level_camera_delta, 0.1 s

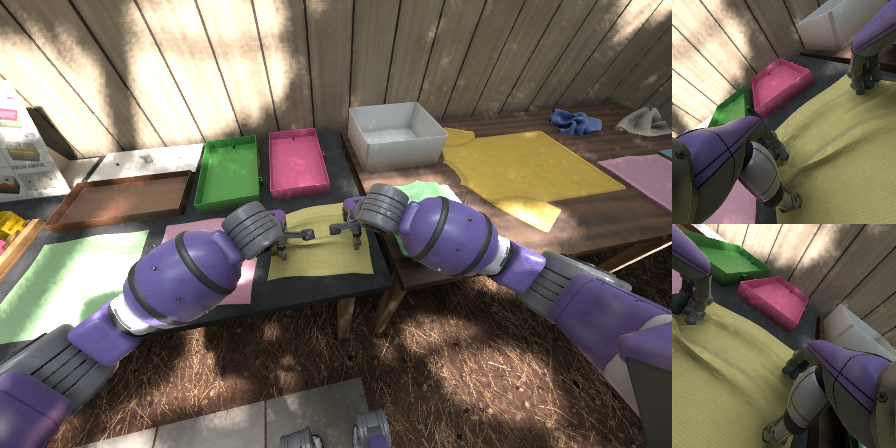R 42 468 356, 0 100 2, -20 -2 98, 76, tips 15 1 125, 21 93 125, 4 92 125, -12 93 121. L -133 467 316, 0 100 1, 20 1 -98, 50, tips 14 -11 125, 20 -71 125, 4 -82 125, -13 -86 122. Base. Camera 483, 0 78 63, 100 0 0

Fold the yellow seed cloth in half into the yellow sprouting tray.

R500504499500500500507t502492499i500500500m500500500r500500500 L498506503501500501459t503469493i500509498m500510499r500510500 B500500500
